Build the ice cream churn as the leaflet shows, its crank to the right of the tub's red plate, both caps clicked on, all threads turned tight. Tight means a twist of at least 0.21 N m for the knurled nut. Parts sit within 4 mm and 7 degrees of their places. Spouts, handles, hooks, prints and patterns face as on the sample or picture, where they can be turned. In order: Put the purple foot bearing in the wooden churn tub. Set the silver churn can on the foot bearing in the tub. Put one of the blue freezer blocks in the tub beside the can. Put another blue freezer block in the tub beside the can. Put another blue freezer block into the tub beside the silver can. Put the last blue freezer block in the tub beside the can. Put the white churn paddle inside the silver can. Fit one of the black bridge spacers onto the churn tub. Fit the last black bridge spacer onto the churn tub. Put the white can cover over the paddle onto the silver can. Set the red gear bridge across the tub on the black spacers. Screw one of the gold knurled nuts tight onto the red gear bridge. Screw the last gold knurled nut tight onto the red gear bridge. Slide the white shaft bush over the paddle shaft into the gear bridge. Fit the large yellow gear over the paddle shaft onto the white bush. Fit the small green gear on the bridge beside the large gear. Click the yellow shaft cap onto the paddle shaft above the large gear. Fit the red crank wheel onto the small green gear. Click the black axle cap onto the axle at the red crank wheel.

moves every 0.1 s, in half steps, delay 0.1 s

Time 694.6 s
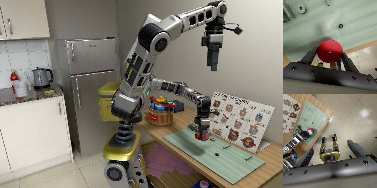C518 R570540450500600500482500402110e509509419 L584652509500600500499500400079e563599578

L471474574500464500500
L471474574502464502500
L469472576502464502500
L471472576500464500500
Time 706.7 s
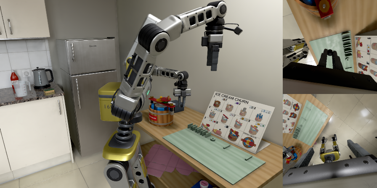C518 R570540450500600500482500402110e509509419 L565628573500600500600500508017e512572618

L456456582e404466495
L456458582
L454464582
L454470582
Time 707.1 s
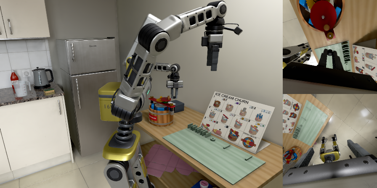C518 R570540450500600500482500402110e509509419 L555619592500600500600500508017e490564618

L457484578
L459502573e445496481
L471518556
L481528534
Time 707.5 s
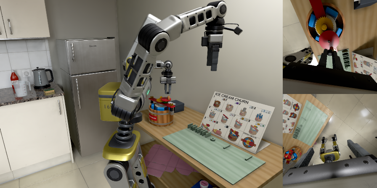C518 R570540450500600500482500402110e509509419 L546617608500600500600500508017e475561613

L490528517
L497522506
L500512500
hold
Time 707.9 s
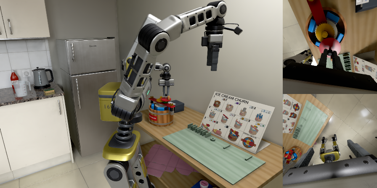C518 R570540450500600500482500402110e509509420 L544622612500600500600500508017e472561612

hold
hold
L500504500
L500508500
L500512502
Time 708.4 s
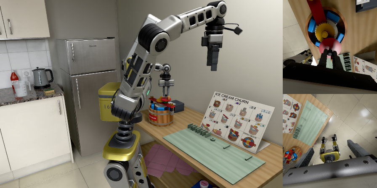C518 R570540450500600500482500402110e509509420 L544623611500600500600500508017e472561612

L500514502
L500512500
L502506500
L502504500
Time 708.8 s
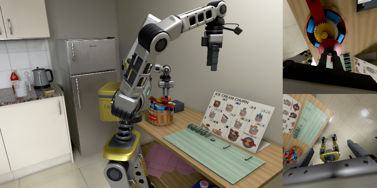C518 R570540450500600500482500402110e509509420 L544625612500600500600500508017e472561612

L502504502
L500506502
L498506502
L498508500
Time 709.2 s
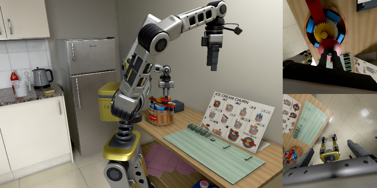C518 R570540450500600500482500402110e509509420 L544625612500600500600500508017e473561612

L500510498
hold
L500502500
hold
hold
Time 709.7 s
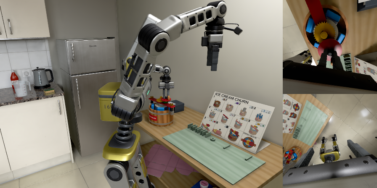C518 R570540450500600500482500402110e509509420 L544627611500600500600500508017e473561612

L500502502500500500511
hold
L500500502
hold
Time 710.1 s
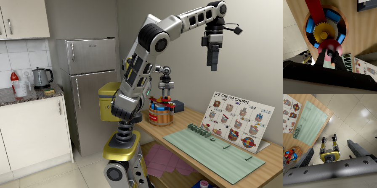C518 R570540450500600500482500402110e509509420 L544627612500600500600500508028e473561612

L500498500
L500490500
L500482500
L500478500e496504500
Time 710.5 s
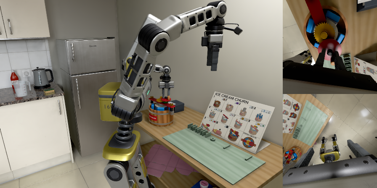C518 R570540450500600500482500402110e509509420 L544625612500600500600500508028e473560612

L500480498
L500488498
hold
hold
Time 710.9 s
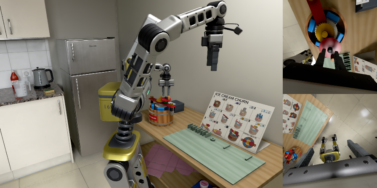C518 R570540450500600500482500402110e509509420 L544622611500600500600500508028e472561612

L500500502500500500479
hold
hold
hold
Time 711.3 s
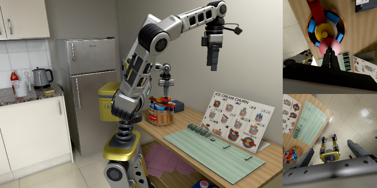C518 R570540450500600500482500402110e509509420 L544622612500600500600500508004e472561612

L500502500
L500506500
L500512500
L500518498
L500522498
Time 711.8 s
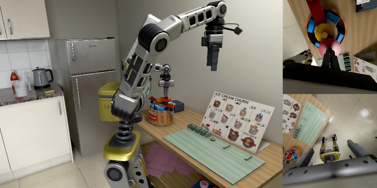C518 R570540450500600500482500402110e509509420 L544623612500600500600500508004e472561612

L500528500
L500532500
hold
hold
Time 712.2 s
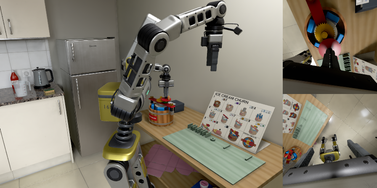C518 R569540450500600501482501402110e509509419 L544624612501600501600499508004e472560612

hold
L500524498
L500516498
L500500498
L500480498
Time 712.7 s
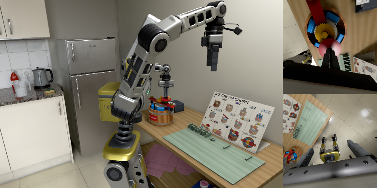C518 R570540450500600500482500402110e509509419 L544624612500600501600500508004e472561612

L498456496e494504499
L495446491
L488452481
L479460468500500500540
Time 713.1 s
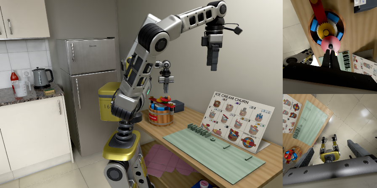C518 R570540450500600500482500402110e509509419 L543615610500600500600500508004e471561612

L470466453500500500540
L463470444498500500540
L461472440498500500540
L461474440500500502540e473502486
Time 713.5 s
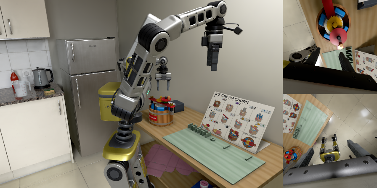C518 R570540450500600500482500402110e509509419 L536607600501600500600499508075e465559609

L465478445500500502526
L470480453
L479486468
L488492481
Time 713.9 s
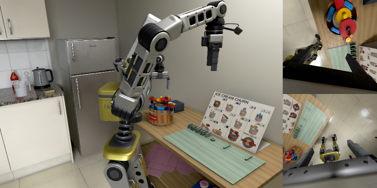C518 R570540450500600500482500402110e509509419 L529602588500600501600500508110e460559605

L495498491
hold
L500500500
hold
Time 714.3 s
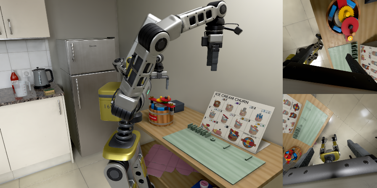C518 R570540450500600500482500402110e509509419 L527601587500600500600500508110e459559605

hold
hold
hold
hold
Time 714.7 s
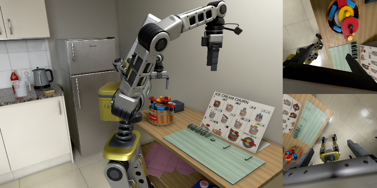C518 R570540450500600500482500402110e509509419 L527601587500600500600500508110e459559605

hold
hold
hold
hold
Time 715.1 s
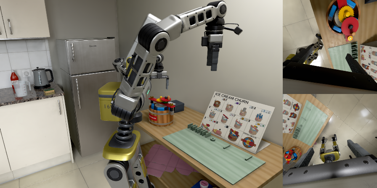C518 R570540450500600500482500402110e509509419 L527601587500600500600500508110e459559605

done
